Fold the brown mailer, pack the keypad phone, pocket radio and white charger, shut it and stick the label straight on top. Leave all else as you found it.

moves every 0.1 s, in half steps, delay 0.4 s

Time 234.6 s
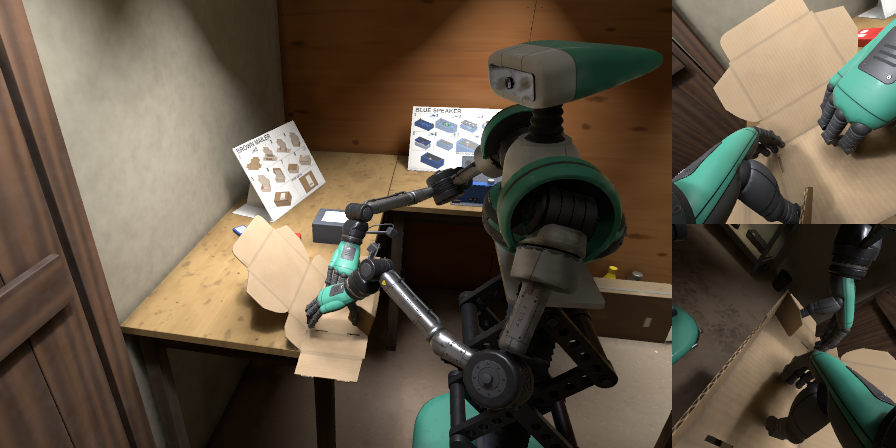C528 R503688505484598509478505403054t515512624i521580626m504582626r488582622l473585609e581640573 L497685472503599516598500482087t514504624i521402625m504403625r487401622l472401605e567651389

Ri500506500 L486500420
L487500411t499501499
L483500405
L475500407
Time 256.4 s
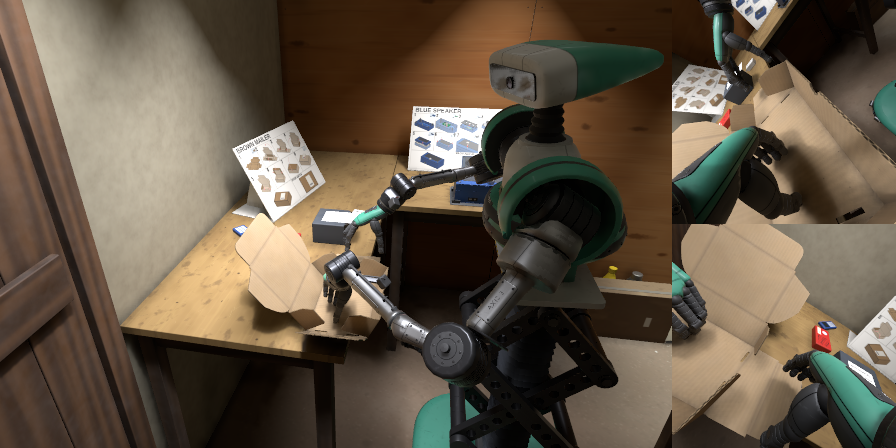C528 R518676544496598483402499517088t515495625i521598626m504598626r488598622l473598606e617631592 L498689484481598497488495401055t515488625i521418625m504418625r488418622l473415609e550642394

R528508506512498536500t500502500i500496500m500496500r500496500l500497501
R526508507512498536500i500501500m500500499r500498500e571504477
R528508508512498536500t500504500i500496500m500498500e580518457
R528508508512498536500t500500499i500499500
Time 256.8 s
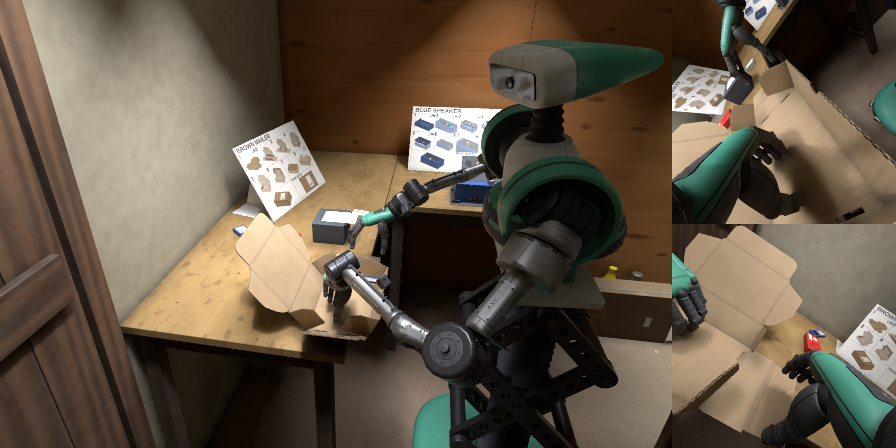C528 R521677546479597489403481516075t515501625i521591626m504591626r488592622l473592608e627627594 L498689484481598497487495401055t515488625i521418625m504418625r488418622l473415609e550642394

R527512510512498536500t500502499i500498499
R524514511512498533500t500506500i500496500m500497500
R518524509509500525500t500501500i500499500m500499500e575560352
R511542508506502514500i500501500e537544393
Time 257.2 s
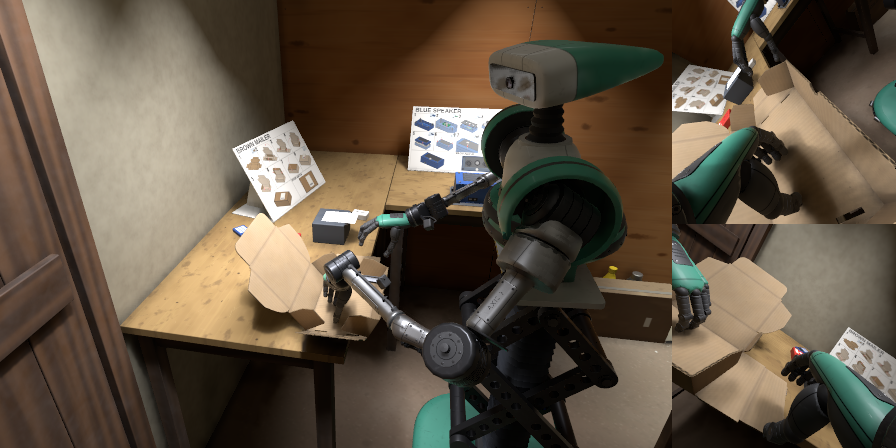C528 R526678547457590497410457513069t515504625i521589626m504588625r488588622l473590609e642628589 L498689484481598498487495401055t515488625i521418625m504418625r488418622l473415609e550642394

R503548506504502509500m500501500e499514481
R486538504502498508500e475506525
R471526507500498504500e468516517 Li502489500
R459516509
